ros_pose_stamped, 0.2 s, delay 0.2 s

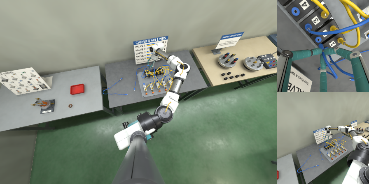R 594 -496 147, -1 22 -97, -16 96 22, 3, tips 0 -9 199, 6 5 200, -5 4 200. Base. Head -28 69. Camera 27 -37 1136, 32 -16 -93, -46 -89 0
pose: {position: {x: 0.5936, y: -0.4960, z: 0.1466}, orientation: {x: -0.081, y: 0.990, z: 0.112, w: 0.002}}
gripper: {position: 0.0028}
thumb: {thumb_x: 0.0000, thumb_y: -0.0089, thumb_z: 0.1994}
index: {index_x: 0.0061, index_y: 0.0051, index_z: 0.1999}
middle: {middle_x: -0.0050, middle_y: 0.0042, middle_z: 0.1995}
base: {forward: 0.0000, left: 0.0000, turn_left: 0.000}
head: {pan: -0.482, tilt: 1.200}

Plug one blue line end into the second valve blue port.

pose: {position: {x: 0.5914, y: -0.4990, z: 0.1185}, orientation: {x: -0.078, y: 0.986, z: 0.140, w: 0.043}}
gripper: {position: 0.0071}
thumb: {thumb_x: 0.0000, thumb_y: 0.0051, thumb_z: 0.1944}
index: {index_x: -0.0107, index_y: -0.0061, index_z: 0.1919}
middle: {middle_x: 0.0109, middle_y: -0.0061, middle_z: 0.1923}
